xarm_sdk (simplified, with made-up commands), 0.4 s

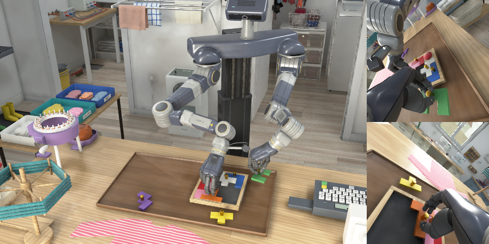R 564 -320 45, 7 -9 -99, 75 -65 11, 23, tips 15 26 124, 24 64 126, 6 65 125, -10 43 58, -22 41 53. L 528 -119 77, 0 0 -100, 32 95 0, 4, tips 15 -35 124, 23 -56 125, 6 -54 125, -10 -41 57, -21 -41 52. Base. Camera 1776 -676 999, -87 18 -46, 21 98 -3
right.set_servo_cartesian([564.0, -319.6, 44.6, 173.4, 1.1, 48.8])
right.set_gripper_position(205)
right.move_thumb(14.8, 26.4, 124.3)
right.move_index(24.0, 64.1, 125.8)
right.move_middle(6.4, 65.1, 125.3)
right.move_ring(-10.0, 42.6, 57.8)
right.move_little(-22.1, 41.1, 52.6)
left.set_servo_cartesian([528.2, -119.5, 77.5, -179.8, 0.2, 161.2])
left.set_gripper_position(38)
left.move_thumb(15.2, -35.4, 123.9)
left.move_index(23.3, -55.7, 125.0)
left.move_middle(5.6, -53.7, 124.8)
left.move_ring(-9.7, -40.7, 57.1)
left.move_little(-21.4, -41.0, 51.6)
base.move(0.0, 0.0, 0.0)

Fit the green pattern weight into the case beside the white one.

right.set_servo_cartesian([559.6, -346.1, 80.0, 174.2, 0.9, 40.2])
right.set_gripper_position(256)
right.move_thumb(14.8, 24.9, 124.3)
right.move_index(24.0, 68.3, 125.9)
right.move_middle(6.4, 68.6, 125.4)
right.move_ring(-10.0, 41.0, 63.2)
right.move_little(-21.8, 39.7, 58.0)
left.set_servo_cartesian([527.5, -149.0, 84.4, -179.8, 1.0, 185.0])
left.set_gripper_position(0)
left.move_thumb(16.1, -45.3, 120.9)
left.move_index(22.0, -49.6, 122.8)
left.move_middle(5.4, -48.3, 122.0)
left.move_ring(-10.7, -42.2, 55.8)
left.move_little(-21.6, -42.2, 50.4)
base.move(-0.1, 0.3, 0.0)
